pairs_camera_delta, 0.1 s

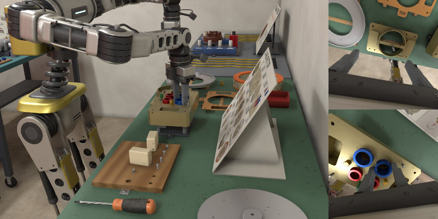R 56 -36 1246, 4 93 36, 53 29 -80, 39. L 37 -251 1536, 4 93 36, -22 36 -91, 110. Base. Camera 529, -4 -93 -36

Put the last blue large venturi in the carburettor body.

R: position x=+0 y=+0 z=+0 rotation rx=-0.3 ry=-0.1 rz=+0.4 grip=+15 | L: position x=+0 y=+0 z=+0 | base forward=+0 left=+0 turn_left=+0.0
